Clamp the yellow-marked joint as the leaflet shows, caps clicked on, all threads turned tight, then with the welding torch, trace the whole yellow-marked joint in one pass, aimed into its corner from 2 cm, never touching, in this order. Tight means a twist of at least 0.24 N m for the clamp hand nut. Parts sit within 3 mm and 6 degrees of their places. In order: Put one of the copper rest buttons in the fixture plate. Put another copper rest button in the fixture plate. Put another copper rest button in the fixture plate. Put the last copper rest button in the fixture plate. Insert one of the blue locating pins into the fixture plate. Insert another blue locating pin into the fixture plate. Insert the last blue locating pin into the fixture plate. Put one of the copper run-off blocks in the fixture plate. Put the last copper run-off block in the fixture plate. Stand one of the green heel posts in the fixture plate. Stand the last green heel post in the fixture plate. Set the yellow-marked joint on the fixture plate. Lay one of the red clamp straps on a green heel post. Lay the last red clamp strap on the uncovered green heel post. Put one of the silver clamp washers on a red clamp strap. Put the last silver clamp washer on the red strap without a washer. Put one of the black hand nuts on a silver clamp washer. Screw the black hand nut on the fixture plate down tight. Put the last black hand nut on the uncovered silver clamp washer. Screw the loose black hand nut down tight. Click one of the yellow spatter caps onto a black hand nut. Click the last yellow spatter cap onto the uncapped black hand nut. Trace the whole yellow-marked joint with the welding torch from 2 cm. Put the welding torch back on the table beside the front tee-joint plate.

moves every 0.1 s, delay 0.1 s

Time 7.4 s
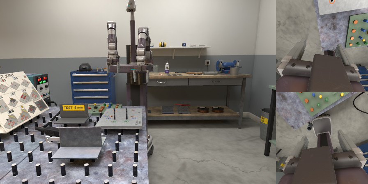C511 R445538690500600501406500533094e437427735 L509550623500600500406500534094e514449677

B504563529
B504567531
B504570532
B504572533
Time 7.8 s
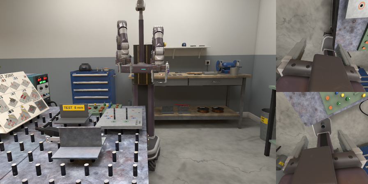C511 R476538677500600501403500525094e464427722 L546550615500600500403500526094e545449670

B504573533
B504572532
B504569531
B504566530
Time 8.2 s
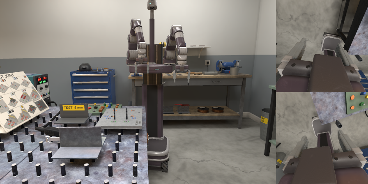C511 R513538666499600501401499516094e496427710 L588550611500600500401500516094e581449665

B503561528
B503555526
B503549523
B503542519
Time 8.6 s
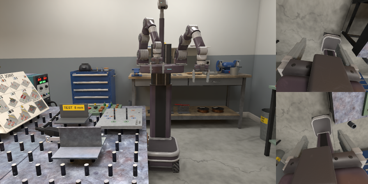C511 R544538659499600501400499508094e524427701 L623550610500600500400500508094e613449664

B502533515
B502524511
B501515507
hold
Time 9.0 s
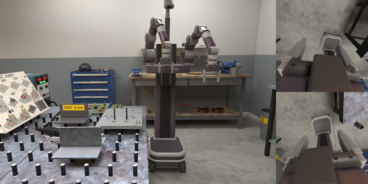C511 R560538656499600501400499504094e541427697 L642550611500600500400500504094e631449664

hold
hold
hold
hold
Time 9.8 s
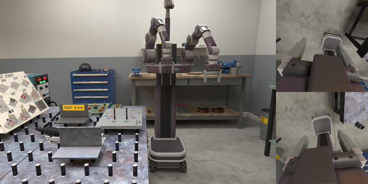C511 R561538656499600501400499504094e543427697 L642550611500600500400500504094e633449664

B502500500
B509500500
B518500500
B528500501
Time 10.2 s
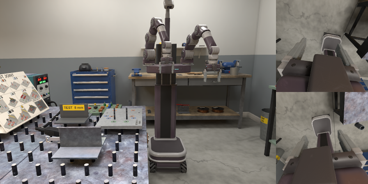C511 R561538655499600501400499504094e543427695 L642550610500600499400500504094e633449663

B536500501
B544500501
B551500500
B557500501
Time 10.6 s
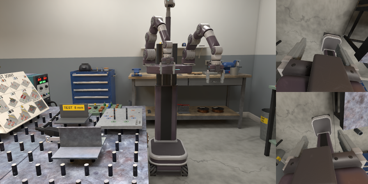C511 R560538638499600501400499503094e542427681 L642550594500600500400500504094e633449649

B561500501
B564500501
B566500501
B567500501
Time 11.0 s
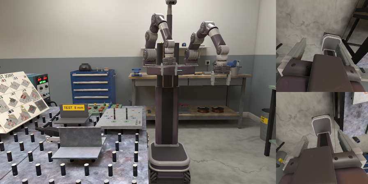C511 R559538613499600501400499503094e541427656 L641550568500600500400500504094e632449624

B566500501
B563500501
B560500501
B555500501
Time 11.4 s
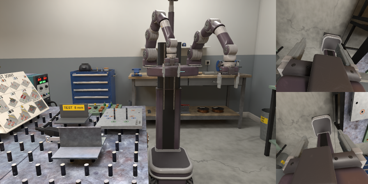C511 R559538585499600501400499503094e541427629 L641550541500600500400500503094e632449598

B549500501
B542500500
B534500500
B525500500
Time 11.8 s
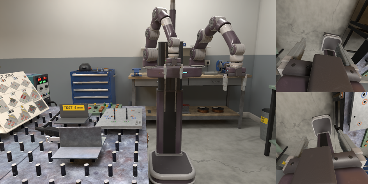C511 R558538566499600501400499503094e540427609 L640550521500600500400500503094e631448577

B516500501
hold
hold
hold
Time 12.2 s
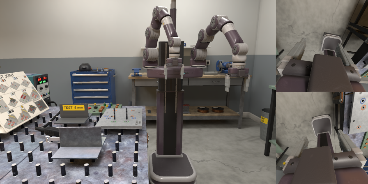C511 R558538560499600501400499502094e540427601 L640550516500600500400500503094e631448570

R491503503500500500492 B500500500
R480508503500500500477
R467513506
R457515510500500500482
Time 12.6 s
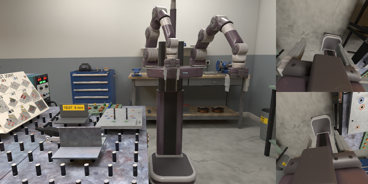C511 R553540562500600501400500502071e539427601 L641550516500600500400500503094e631449569

R451517513
R449518514499500501489
R449519515
R450520516
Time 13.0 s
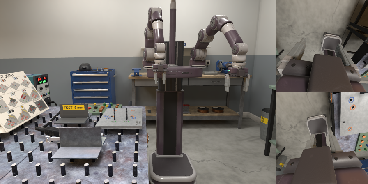C511 R534547566501600501400501502042e531428599 L640550517500600500400500503094e631449569

R451521519
R451521522
R452520524
R453520525500500502497
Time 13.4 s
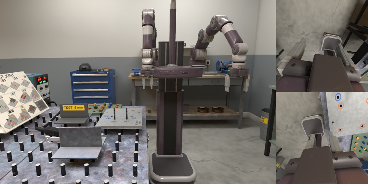C511 R514556574501600500400501502042e519432595 L640550516500600500400500503094e631449569

R454521527
R456521529
R458520531
R459518532
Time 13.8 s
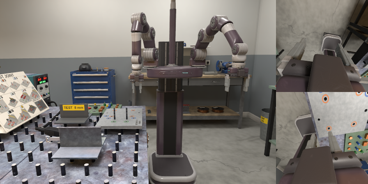C511 R496566585500600501400500502039e503438592 L640550516500600500400500503094e631449569

R460518534
R461518535
R462518537
R464519539
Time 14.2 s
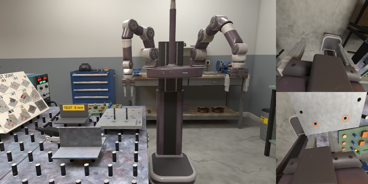C511 R481575599501600500400501502039e487447602 L640550517500600500400500503094e631449569

R467519542
R469519544
R471519545
R472519545
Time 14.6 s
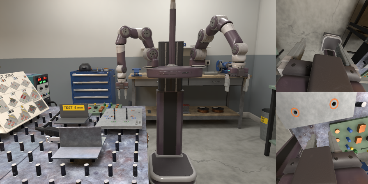C511 R468584616501600499400501502039e476456617 L640550516500600500400500503094e631449569

R474518547
R476518548
R479518550
R481518550
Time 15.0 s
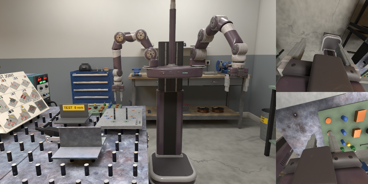C511 R459592635501600499400501502039e466464633 L640550516500600500400500503094e631449569

R482517549
R483516545
R487512536
R490508526
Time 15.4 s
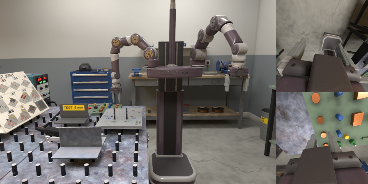C511 R452600653501600499400501503039e460472650 L640550517500600500400500503094e631449569

R494503514
hold
R499499501
hold
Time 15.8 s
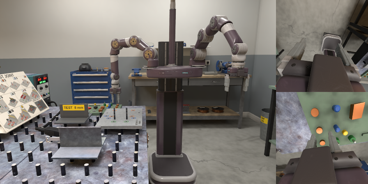C511 R450602658500600499400500502039e458475656 L640550517500600500400500503094e631449569

R500500501
R502505500
R504511498
R506515497501499500500
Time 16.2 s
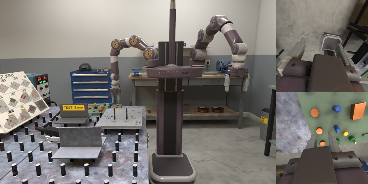C511 R451603658500600500400500502039e458476656 L640550517500600500400500503094e631449569

R506516497
R504515498
R502512499
R501507500
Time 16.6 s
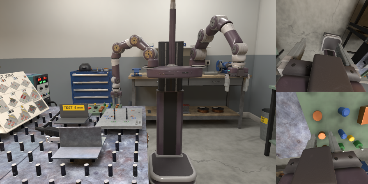C511 R452610657500600501400500502039e461483654 L640550516500600500400500503094e631449569

hold
hold
R500499501500500500473
hold
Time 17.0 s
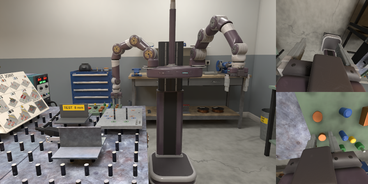C511 R452611657500600501400500502037e461485654 L640550516500600500400500503094e631449569

hold
R501499500
R501498500
R501491500
R501483500
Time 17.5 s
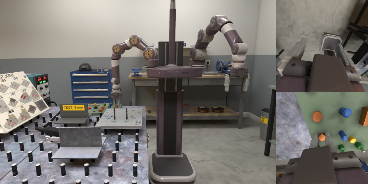C511 R452611657500600501400500502023e461485654 L640550517500600500400500503094e631449569

R502479496
R507480491
R513485481
R518488471
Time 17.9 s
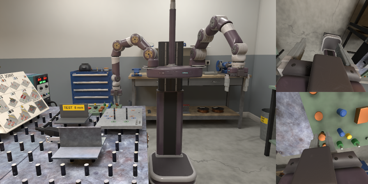C511 R453604655500600501400500502023e462477652 L640550517500600500400500503094e631449569

R524489461
R528488455
R530487453
R530487452
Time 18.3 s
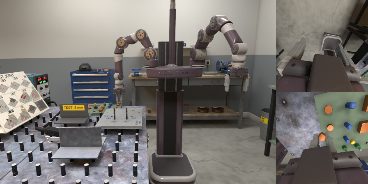C511 R461599640500600502400500502023e472473638 L640550516500600500400501503094e631449569

R530487452498500500500
R530488452
R531491452
R531494452
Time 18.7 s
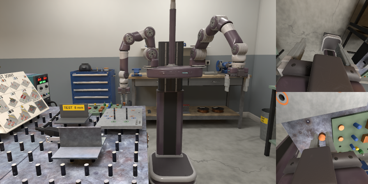C511 R473594621499600502400499502023e484467622 L640550516500600500400500503094e631449569

R529497454
R527499457
R522500466
R516500477
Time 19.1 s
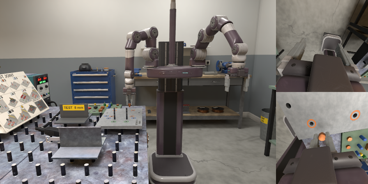C511 R485592602499600502400499502023e495466608 L640550516500600500400500503094e631449569

R508500489
R503500497
R501500501499500499500
hold
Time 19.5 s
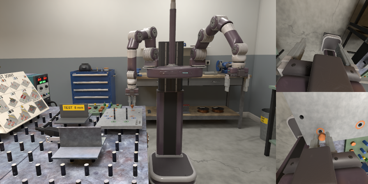C511 R489592595499600501400499502023e496466602 L640550516500600500400500503094e631449569

hold
hold
R501501501
R502503501
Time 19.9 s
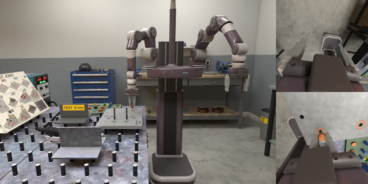C511 R489592595500600500400500502023e495466602 L640550516500600500400500503094e631449569

R503504501
R502503500
R502504501
R502504501
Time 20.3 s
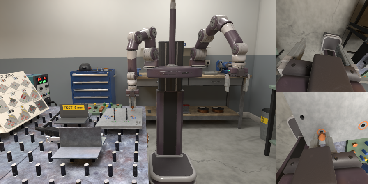C511 R490594595500600500400500502023e496467602 L640550516500600500400500503094e631449569

R501504501
R500504501
R500505500
R500505500
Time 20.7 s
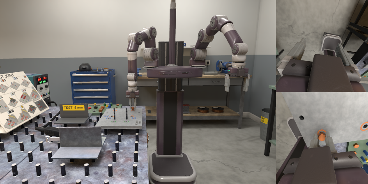C511 R490597595500600500400500502023e496470602 L640550516500600500400500503094e631449569

R500505501
R500504501
R500504501
R500504501
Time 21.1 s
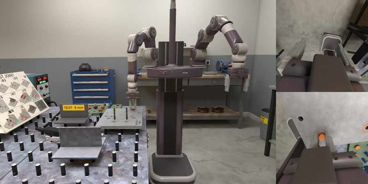C511 R490599595500600500400500502023e496472602 L640550516500600500400500503094e631449569

R500502501
hold
hold
R500500501500500500513
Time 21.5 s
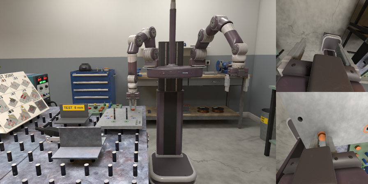C511 R490600595500600500400500502023e496473602 L640550516500600500400500503094e631449569

hold
hold
hold
R500494501
R500486501
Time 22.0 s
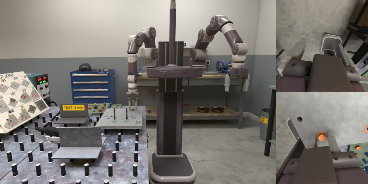C511 R490600595500600500400500502036e496473602 L640550516500600500400500503094e631449569

R497483505
R494487514
R488493525
R482499535
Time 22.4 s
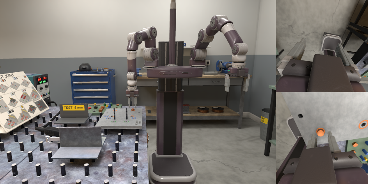C511 R489595597500600500400500502036e495468604 L640550516500600500400500503094e631449569

R478503544
R475505548
R474505551501501501503
R474504552
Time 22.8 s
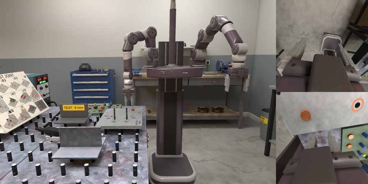C511 R481595613501600499400501502036e487469617 L640550516500600500400500503094e631449569

R474504551
R474504551
R473504552
R473504552
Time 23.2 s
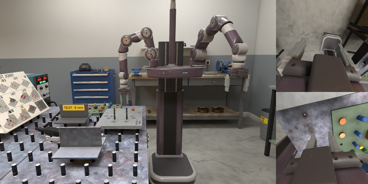C511 R470598634500600498400500502039e477471634 L640550516500600500400500503094e631449569

R474504552
R473504552
R475504549
R476504546502500500500
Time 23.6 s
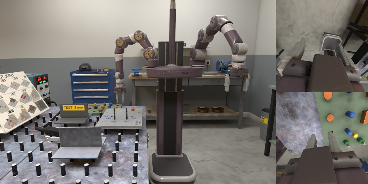C511 R460600654500600499400500502039e467473653 L640550516500600500400500503094e631449569

R479503540
R484503531
R489502521
R494500511
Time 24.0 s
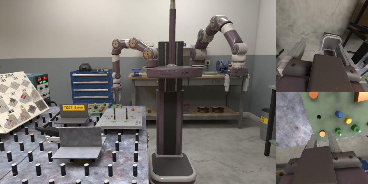C511 R452601670501600499400501502039e459475667 L640550517500600500400500503094e631449569

hold
hold
hold
hold
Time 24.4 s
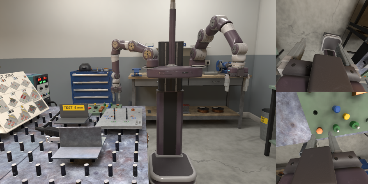C511 R450602673500600500400500502039e458475669 L640550517500600500400500503094e631449569

hold
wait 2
R502504500
R505511499
R507516498500501501500
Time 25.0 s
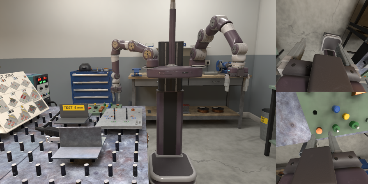C511 R450602673500600500400500502039e458476669 L640550517500600500400500503094e631449569

R506517497500501501500
R504515498
R502512499
R500506501
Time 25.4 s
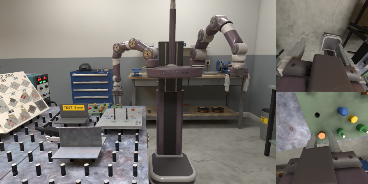C511 R452609672500600500400500503039e460483668 L640550517500600500400500503094e631449569

R500502501
hold
R501499500500500500473
hold
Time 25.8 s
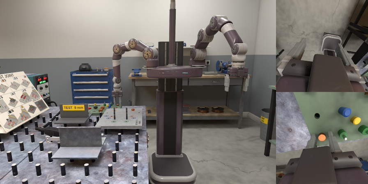C511 R452611672500600500400500503039e460485668 L640550517500600500400500503094e631449569

hold
hold
R500497500
R500490500
